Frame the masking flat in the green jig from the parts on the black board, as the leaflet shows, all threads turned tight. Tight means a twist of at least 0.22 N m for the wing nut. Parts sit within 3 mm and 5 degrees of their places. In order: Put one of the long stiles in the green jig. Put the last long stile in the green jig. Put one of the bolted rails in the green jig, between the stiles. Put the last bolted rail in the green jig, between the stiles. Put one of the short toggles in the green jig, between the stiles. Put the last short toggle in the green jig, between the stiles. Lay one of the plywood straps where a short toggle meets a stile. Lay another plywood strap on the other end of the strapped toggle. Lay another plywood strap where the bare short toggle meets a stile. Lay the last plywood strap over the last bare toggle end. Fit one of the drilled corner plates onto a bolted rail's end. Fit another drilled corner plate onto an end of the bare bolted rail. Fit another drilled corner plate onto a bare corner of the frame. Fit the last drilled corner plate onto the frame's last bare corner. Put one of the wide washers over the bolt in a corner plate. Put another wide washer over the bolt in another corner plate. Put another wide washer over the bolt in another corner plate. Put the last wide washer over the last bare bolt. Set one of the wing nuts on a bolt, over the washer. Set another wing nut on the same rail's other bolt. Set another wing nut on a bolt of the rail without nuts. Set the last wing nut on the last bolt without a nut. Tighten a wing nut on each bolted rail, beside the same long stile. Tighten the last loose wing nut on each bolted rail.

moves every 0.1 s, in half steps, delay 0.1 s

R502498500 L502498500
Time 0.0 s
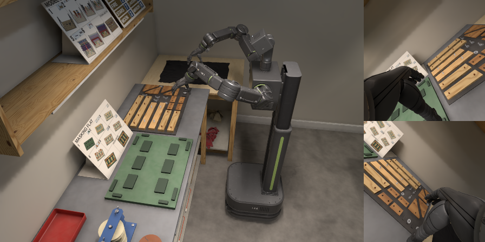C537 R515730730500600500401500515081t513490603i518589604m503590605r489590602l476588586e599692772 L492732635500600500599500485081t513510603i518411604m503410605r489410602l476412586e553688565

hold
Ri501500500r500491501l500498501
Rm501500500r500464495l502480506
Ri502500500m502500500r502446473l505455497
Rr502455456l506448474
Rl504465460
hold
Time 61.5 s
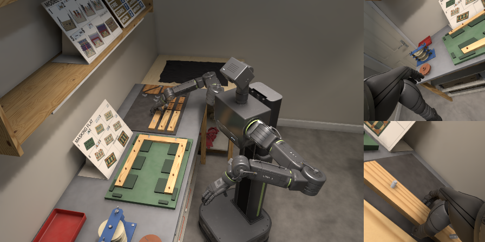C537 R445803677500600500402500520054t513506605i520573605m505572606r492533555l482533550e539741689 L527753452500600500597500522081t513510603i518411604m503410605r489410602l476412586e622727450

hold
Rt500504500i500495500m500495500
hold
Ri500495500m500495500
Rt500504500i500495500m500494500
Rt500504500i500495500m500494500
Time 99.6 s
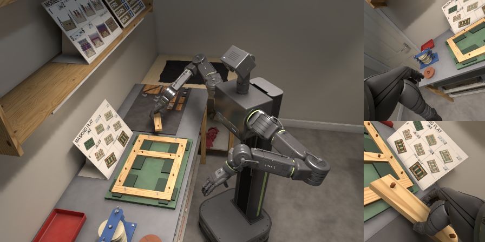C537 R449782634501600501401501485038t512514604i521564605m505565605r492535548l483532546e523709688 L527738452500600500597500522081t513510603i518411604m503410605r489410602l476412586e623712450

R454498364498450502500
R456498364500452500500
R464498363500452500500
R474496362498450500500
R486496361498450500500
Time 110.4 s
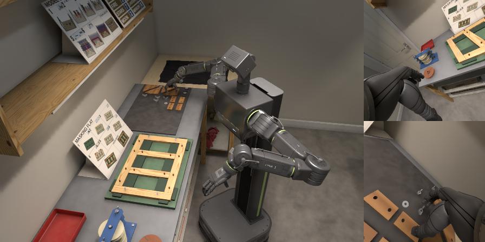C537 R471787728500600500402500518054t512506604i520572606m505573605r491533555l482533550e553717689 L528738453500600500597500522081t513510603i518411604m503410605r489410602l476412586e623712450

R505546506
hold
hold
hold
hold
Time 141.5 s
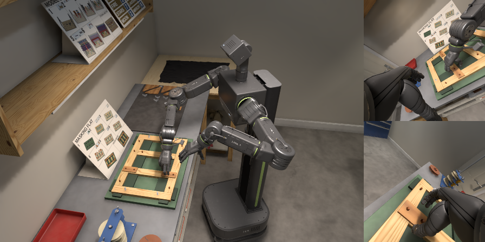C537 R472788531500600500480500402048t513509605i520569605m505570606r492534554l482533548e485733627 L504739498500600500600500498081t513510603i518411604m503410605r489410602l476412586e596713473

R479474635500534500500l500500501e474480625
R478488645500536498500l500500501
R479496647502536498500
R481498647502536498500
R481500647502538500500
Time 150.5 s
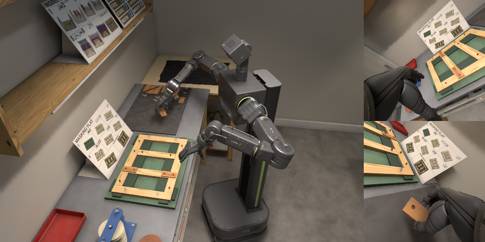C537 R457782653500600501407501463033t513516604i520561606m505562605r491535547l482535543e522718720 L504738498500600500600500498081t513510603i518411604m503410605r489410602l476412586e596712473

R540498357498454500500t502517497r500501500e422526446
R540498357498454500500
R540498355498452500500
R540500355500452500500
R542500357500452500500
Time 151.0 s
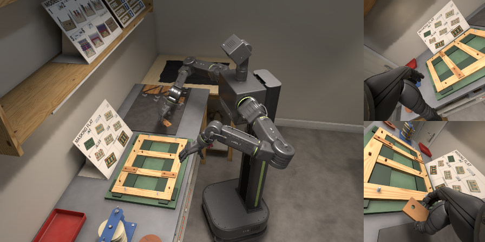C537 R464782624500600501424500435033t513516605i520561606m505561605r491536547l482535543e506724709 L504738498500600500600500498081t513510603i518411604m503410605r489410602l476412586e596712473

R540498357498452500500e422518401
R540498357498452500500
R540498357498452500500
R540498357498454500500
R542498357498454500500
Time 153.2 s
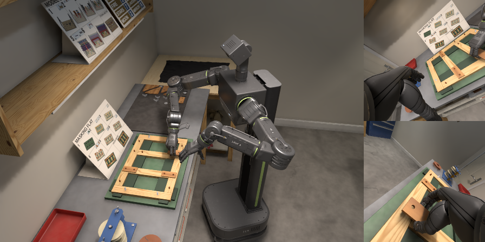C537 R479791566500600500480500402033t513516605i520561606m505561605r491536547l482535543e483734662 L504739498500600500600500498081t513510603i518411604m503410605r489410602l476412586e596713473

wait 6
R502502502
R502504500498498496500
R500508500497498494500
R500512500
R500514502498500496500
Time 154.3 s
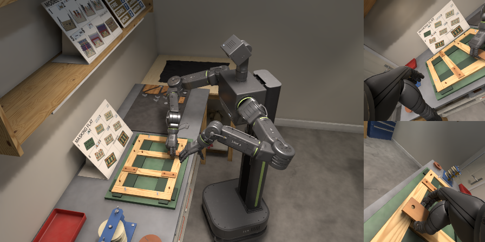C537 R479792565502600500481500402033t513516605i520561606m505561605r491536547l482535543e483734662 L504739498500600500600500498081t513510603i518411604m503410605r489410602l476412586e596713473

R502514502
R502514502
R502514502
R502514502
R502514502
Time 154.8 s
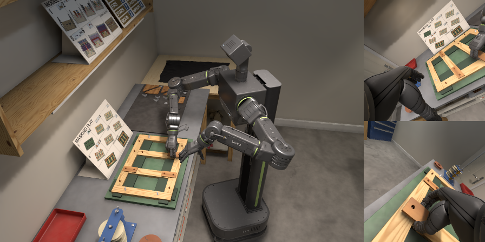C537 R479795565503600499481499402033t513516605i520561606m505561605r491536547l482535543e483736662 L504739498500600500600500498081t513510603i518411604m503410605r489410602l476412586e596713473

R502514502
R502510504
hold
R502498502
hold
hold
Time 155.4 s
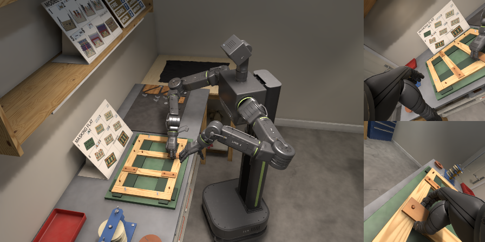C537 R479797565503600499481499402033t513515605i520561606m505561605r491536547l482535543e484737662 L504739498500600500600500498081t513510603i518411604m503410605r489410602l476412586e596713473

hold
Rt501518496i498491498m500493498
hold
Rt500513498i499494499m500495499
Rt500504500i501498500m500498500
Rt500499500i501501500m500501500
Rt500499500i501501500m500501500
Rt500498500i500502500m500502500
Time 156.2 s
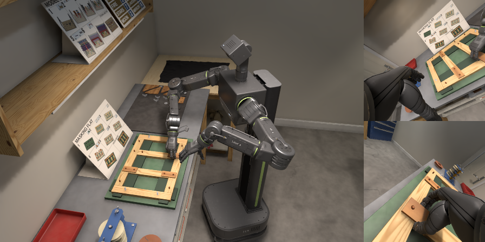C537 R479797565503600499481499402036t513514605i520562606m505562606r491536547l482535543e484737662 L504739498500600500600500498081t513510603i518411604m503410605r489410602l476412586e596713473

Rt500498500i500503500m500503500
Rt500494500i500507500m500506500r500500501l500500501
R500500504t500495500m500506500r500498503l500499503
Rt500497500r500498505
Rr500499503l501498505
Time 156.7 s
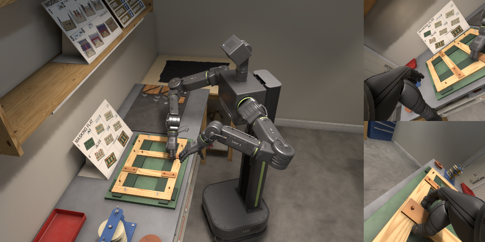C537 R479797565503600499481499402048t513508605i520569606m505569606r491535549l482534544e484737662 L504739498500600500600500498081t513510603i518411604m503410605r489410602l476412586e596713473

R502494502t500501500r500500502l500500503
R502478502500500502500i499500500r500500502
R501456506l500500501
R496430522502506504500l500500501
R489416547502512504500r500500502
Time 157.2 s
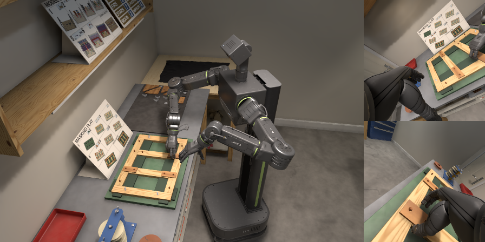C537 R479793566502600499481499402048t513509605i520570606m505570606r491534553l482534548e483736662 L504739498500600500600500498081t513510603i518411604m503410605r489410602l476412586e596713473

R478428581502522504500l501500501
R469454610502530502500r500500502
R463478628502534502500e533476613
R460490639500536500500e544476614
R458496641500538500500l500499501
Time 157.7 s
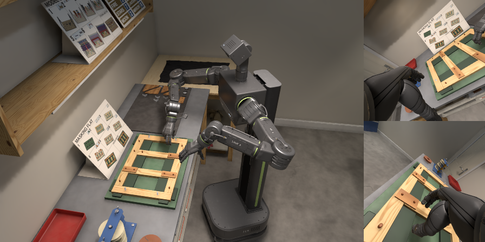C537 R474782584500600500464500407048t513509605i520569606m505570606r492534555l482533549e486729678 L504738498500600500600500498081t513510603i518411604m503410605r489410602l476412586e596713473

R460498641500538500500
R460500641502538500500
R460500641502538500500
R460500639502538500500
R460500639502538500500
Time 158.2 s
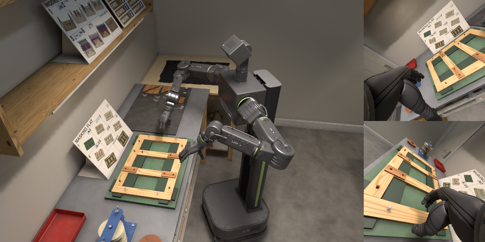C537 R465782612500600500440500420048t513509605i520569606m505570606r492534555l482532550e498725700 L504738498500600500600500498081t513510603i518411604m503410605r489410602l476412586e596713473

R460500639502538500500
R462500639500538500500
R470500640500538500500
R482498641500538500500
R504500642502540500500
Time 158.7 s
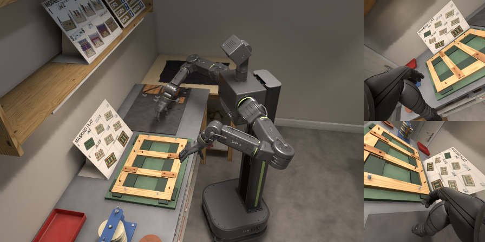C537 R457782640500600499421500438048t513509605i520569606m505570606r492534555l482532550e514721715 L504738498500600500600500498081t513510603i518411604m503410605r489410602l476412586e596713473

R524500640502540500500
R542498637502538500500
R554498633500538500500
R557498631500538500500e612460531
R559500631500538500500
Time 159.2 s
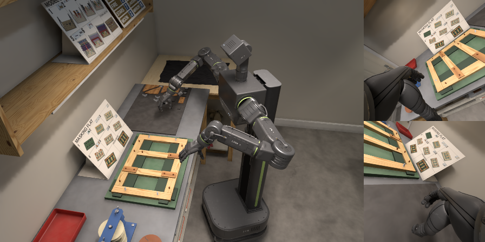C537 R463782668500600500407500462048t513509605i520569606m505570606r492534555l482532550e534713725 L504738498500600500600500498081t513510603i518411604m503410605r489410602l476412586e596713473

R559500631500538500500
R559500631502538500500
R559500631502538500500
R559498631502538500500e594466495
R559498631500538498500e583472490
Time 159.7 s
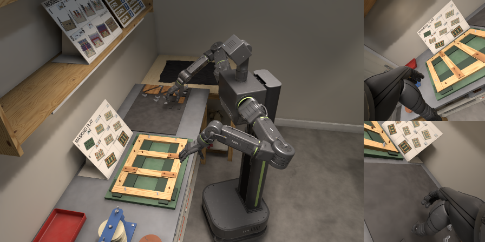C537 R475782695500600500401500488048t513509605i520569606m505570606r492534555l482532550e556705728 L504738498500600500600500498081t513510603i518411604m503410605r489410602l476412586e596713473

R559500631500536500500
R559508631500536500500
R554522621502534500500
R543550592502526498500
R528574559502518498500
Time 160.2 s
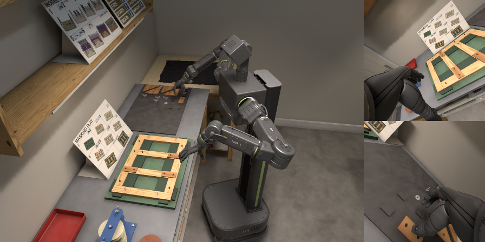C537 R486784721500600500401500514048t513509605i520569606m505570606r492534555l482532550e571700725 L504738498500600500600500498081t513510603i518411604m503410605r489410602l476412586e596713473

R515576529
R505560512
R502534504
hold
hold
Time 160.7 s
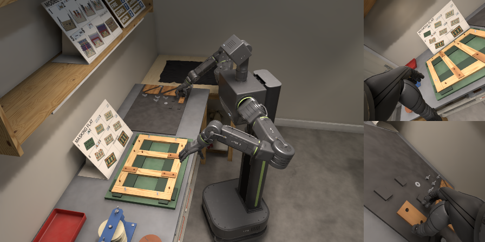C537 R489796727501600500402501519048t513509605i520569606m505570606r492534555l482532550e570706726 L504738498500600500600500498081t513510603i518411604m503410605r489410602l476412586e596713473

hold
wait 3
R502500496
hold
hold
hold
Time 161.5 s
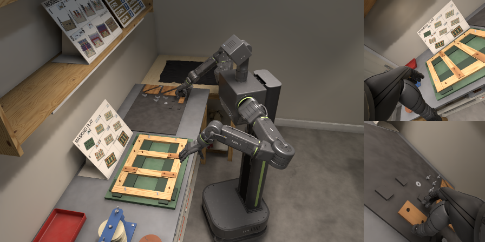C537 R489797726501600500402500519048t513509605i520569606m505570606r492534555l482532550e570707726 L504738498500600500600500498081t513510603i518411604m503410605r489410602l476412586e596713473

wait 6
R500514500
R500528500498502502500
R500536498
R500534500
R500524500
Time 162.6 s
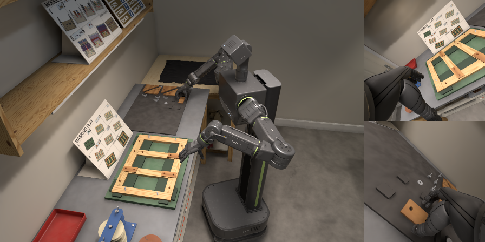C537 R489801726500600500402500520048t513509605i520569606m505570606r492534555l482532550e570710727 L504738498500600500600500498081t513510603i518411604m503410605r489410602l476412586e596713473

hold
hold
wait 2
Rt500504500i500496500m500494500
hold
Ri500495500
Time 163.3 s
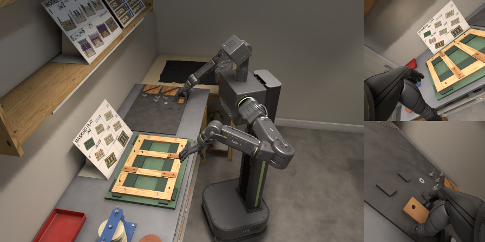C537 R488803726500600500402500520047t513510605i520569606m505569606r492534555l482532550e569712727 L504738498500600500600500498081t513510603i518411604m503410605r489410602l476412586e596713473

Rt500504500i500495500m500494500
Rt500504500i500494500m500494500
Rt500504500i500494500m500494500
Rt500499499i500494499m500499499
Rt500505499i500498499m500497498
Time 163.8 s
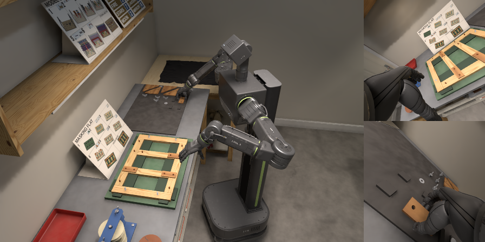C537 R488803726500600500402500520035t513513605i520561606m505561606r492534555l482532550e569712727 L504738498500600500600500498081t513510603i518411604m503410605r489410602l476412586e596713473

Rt500513498i500496499m500494498r500500498l500501498
Rt501520497i499495499m500492498l501500498
Ri499493499r500500497
Rt502518496i499491498m499490497l501500498
Rr500500498
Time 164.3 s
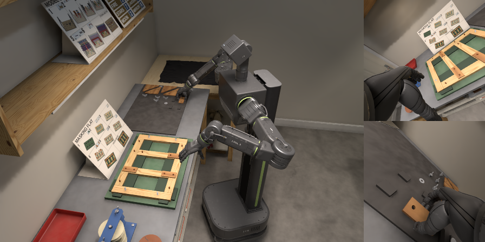C537 R488803726500600500402500520033t513515605i520561605m506561606r492534553l482533549e569712727 L504738498500600500600500498081t513510603i518411604m503410605r489410602l476412586e596713473

Rr500500498l500500498
R502490500t501518496r500500498l500500498
R502478500
R502452500r500500498l500500498
R502422498e523448494
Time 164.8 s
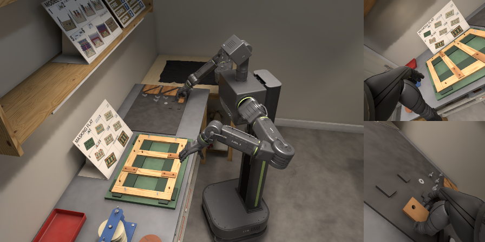C537 R488802726500600500402500520033t513515605i520560605m505560606r492534551l482533546e569711727 L504738498500600500600500498081t513510603i518411604m503410605r489410602l476412586e596713473

R494402480500494500500
R481400450500486500500r500501498l500501499
R466420417500474500500
R453448388500466500500
R447474373500462500500
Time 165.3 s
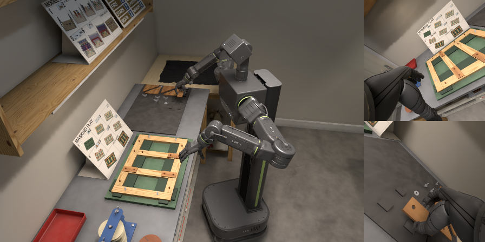C537 R486785720500600500401500514033t513515605i520560605m505560606r492534548l482534544e571701725 L504738498500600500600500498081t513510603i518411604m503410605r489410602l476412586e596712473

R444490365500460500500
R442496363498460500500t500518496r500501499l500501499
R442498363498458500500e410542507
R444500363498458500500e400542500
R444498363500458502500e395544494
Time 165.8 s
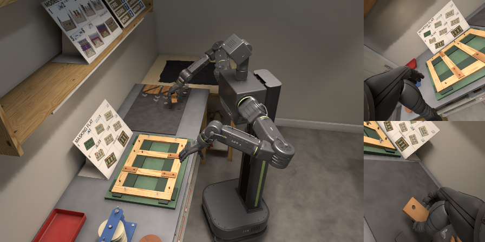C537 R474782693500600500401500486033t513515604i520560605m505560606r492535547l482535543e557705728 L504738498500600500600500498081t513510603i518411604m503410605r489410602l476412586e596712473

R444498363500458502500
R444498363498458502500
R444498363498460500500
R444498363498460500500
R444498363500460500500
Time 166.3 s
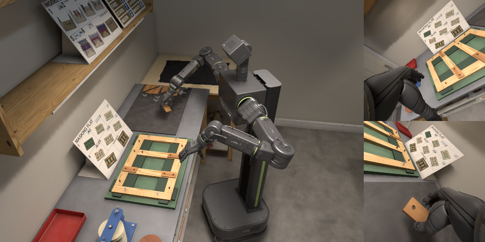C537 R462782665500600500409500458033t513515604i520560605m505560606r492535547l482535543e534713725 L504738498500600500600500498081t513510603i518411604m503410605r489410602l476412586e596713473

R444498361500458502500
R444498363498458502500
R444498363498458502500e389526419
R444498363498460502500
R444496363500460502500
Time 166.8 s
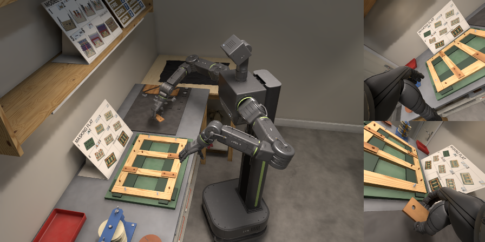C537 R450782637501600500425500433033t513515604i520560605m505560606r492535547l482535543e510722712 L504738498500600500600500498081t513510603i518411604m503410605r489410602l476412586e596713473

R444498363500460502500
R444498365498460502500
R444498365498460502500
R444498365498458502500
R442498365500458502500
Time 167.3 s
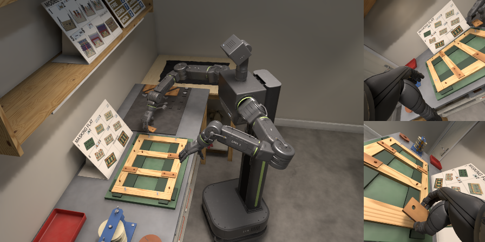C537 R438782609501600500448500415033t513515604i520560605m505560606r492535547l482535543e491726690 L504738498500600500600500498081t513510603i518411604m503410605r489410602l476412586e596713473

R442498363498460502500
R445510373498462502500
R455530390498468502500
R468546421498476502500
R484552457
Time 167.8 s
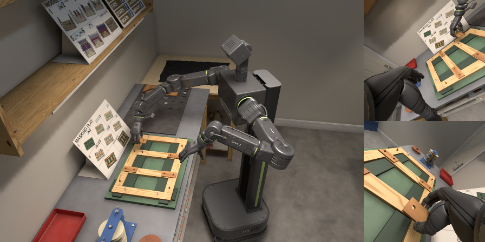C537 R426783582501600500474500404033t513515604i520560605m505560606r492535547l482535543e481730658 L504739498500600500600500498081t513510603i518411604m503410605r489410602l476412586e596713473

R495544486
R498526502
hold
hold
R502500502
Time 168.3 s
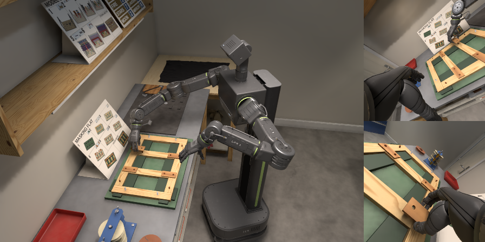C537 R424791576501600499479499402033t513515604i520560605m505560606r492535547l482535543e482734647 L504738498500600500600500498081t513510603i518411604m503410605r489410602l476412586e596713473

hold
hold
hold
R503498506
R503498506
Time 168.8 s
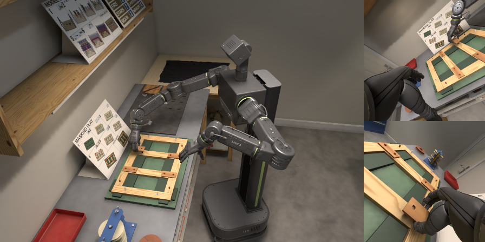C537 R424791576500600499479499402033t513515604i520560605m505560606r492535547l482535543e482735647 L504739498500600500600500498081t513510603i518411604m503410605r489410602l476412586e596713473

R503498506
hold
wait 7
R504500502502498500500
R504504500502496502500
R504508500
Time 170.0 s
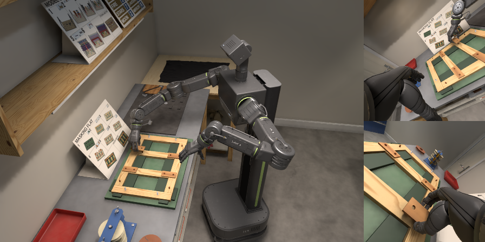C537 R424791577500600499479500402033t513515604i520560605m505560606r492535547l482535543e482735647 L504739498500600500600500498081t513510603i518411604m503410605r489410602l476412586e596713473

R502512502502498502500
R502514504
R502514504
R502514504
R502514502
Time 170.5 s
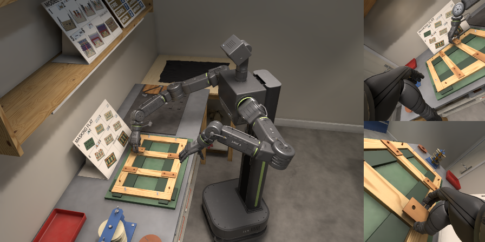C537 R424794576500600501481501402033t513515604i520560605m505560606r492535547l482535543e482736646 L504739498500600500600500498081t513510603i518411604m503410605r489410602l476412586e596713473

R502514502
R502514502
hold
R502506504
R502502504
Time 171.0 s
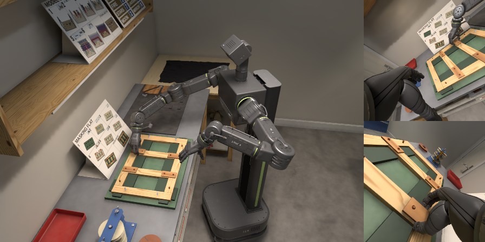C537 R424797576500600501481501402033t513515604i520560605m505560605r492535547l482535543e483737644 L504739498500600500600500498081t513510603i518411604m503410605r489410602l476412586e596713473

hold
hold
Rt501513498i499494499m500494498
Rt500504500i500498500m500498500
Rt500499500i500501500m500501500
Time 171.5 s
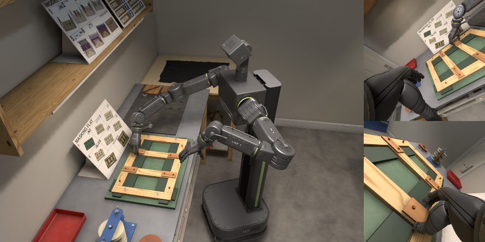C537 R424797576499600501481501402033t513514604i520560605m505560605r492535547l482535543e483737644 L504739498500600500600500498081t513510603i518411604m503410605r489410602l476412586e596713473

Rt500499500i500502500m500502500
Rt500499500i500502500
Rt500498500i500503500m500503501
Rt500494500i500507500m500509501r500500501l500500501
Rt500494500i500507500m500511501r500499503l500499503
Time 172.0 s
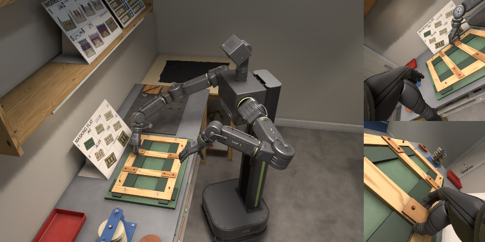C537 R424797576499600501481501402038t512512605i520563605m505561605r492535547l482535543e483737644 L504739498500600500600500498081t513510603i518411604m503410605r489410602l476412586e596713473

Rt500496500m500512501r500498504
Rt500501500m500510500r500499505l501498505
R502496502m500508500l500500503e498492498
R502484502r500499503
R502466502r500500502l500500501
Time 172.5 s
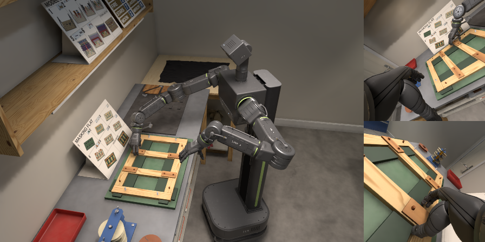C537 R424797576499600501481501402050t512508605i520569605m505572605r492534552l482533548e483737644 L504739498500600500600500498081t513510603i518411604m503410605r489410602l476412586e596713473

R502440504m500497501r500500502l501499502
R502424504498500500500m500495501
R502424504m500495500r500500501
R502438502
R502462502
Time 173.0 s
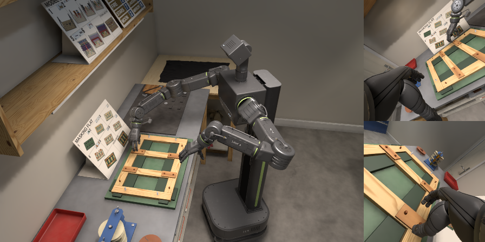C537 R424786576499600501481500402049t512509605i520569605m505571606r492534555l482533550e481732648 L504738498500600500600500498081t513510603i518411604m503410605r489410602l476412586e596713473

hold
hold
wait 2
Rt500498500i500503500
Rt500488500i500515498m500508500r499500503l500500502
Rt500474495i499526493m500521496r498510527l500501515
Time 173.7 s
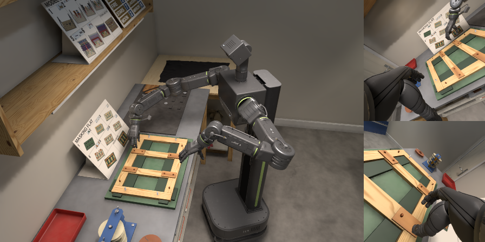C537 R424782576499600500481500402049t512509605i520570605m505570605r492534555l482533550e481729649 L504739498500600500600500498081t513510603i518411604m503410605r489410602l476412586e596713473

Rt499467489i498533487m499531492r496540542l497520535
Rt500471485i498525488m498529489r497571530l493555531
Ri499517490m498522489r499564511l489569508
Rt501492492r501543492l492555487
Rm500506496l498526482
